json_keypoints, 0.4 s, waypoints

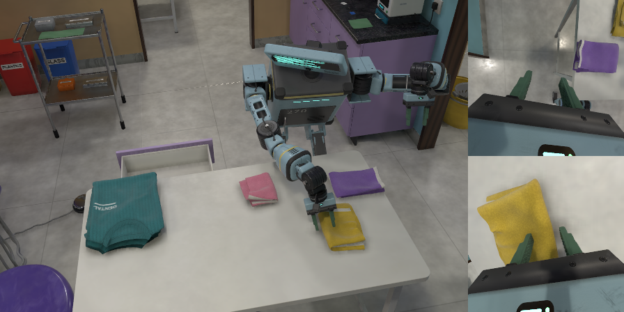R 758 -47 828, 30 21 -93, 1 -98 -21, 53. L 424 384 1028, 37 -3 -93, -9 -100 0, 55. Base. Camera 1879 -402 2172, -76 2 -65, 6 100 -5
{"right": {"points": [722.1, -72.2, 939.6, 757.7, -11.8, 835.6, 758.2, -82.9, 819.9]}, "left": {"points": [379.7, 388.1, 1139.6, 420.6, 346.9, 1028.2, 427.3, 421.2, 1028.1]}, "base": [0.0, 0.0, 0.000]}

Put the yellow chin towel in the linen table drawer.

{"right": {"points": [722.1, -72.1, 936.5, 757.7, -11.7, 832.5, 758.2, -82.9, 816.8]}, "left": {"points": [379.8, 387.9, 1139.6, 420.7, 346.9, 1028.1, 427.3, 421.2, 1028.1]}}
